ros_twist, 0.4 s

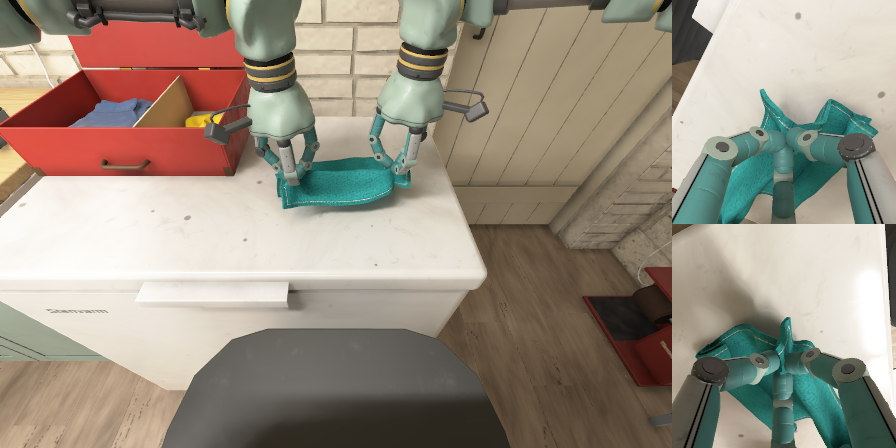R 507 -100 102, 0 5 -100, -62 78 4, 4, tips 0 -12 144, 8 3 142, -9 4 143. L 477 70 102, 2 -5 -100, 37 93 -4, 0, tips 0 11 143, 5 -4 142, -5 -4 141. Base. Head 0 48. Camera 105 0 401, 66 0 -75, 0 -100 0

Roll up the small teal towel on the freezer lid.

right_twist: {linear: {x: 0.064, y: 0.006, z: 0.035}, angular: {x: 0.00, y: -0.03, z: -0.03}}
right_gripper: {position: 0.012}
right_thumb: {thumb_x: 0.000, thumb_y: 0.000, thumb_z: 0.000}
right_index: {index_x: 0.000, index_y: 0.000, index_z: 0.000}
right_middle: {middle_x: 0.000, middle_y: 0.000, middle_z: 0.000}
left_twist: {linear: {x: 0.068, y: 0.005, z: 0.036}, angular: {x: 0.02, y: -0.04, z: -0.01}}
left_gripper: {position: 0.013}
left_thumb: {thumb_x: 0.000, thumb_y: 0.000, thumb_z: 0.000}
left_index: {index_x: 0.000, index_y: 0.000, index_z: 0.000}
left_middle: {middle_x: 0.000, middle_y: 0.000, middle_z: 0.000}
cmd_vel: {linear: {x: 0.000, y: 0.000}, angular: {z: 0.000}}
head: {pan: 0.00, tilt: 0.00}
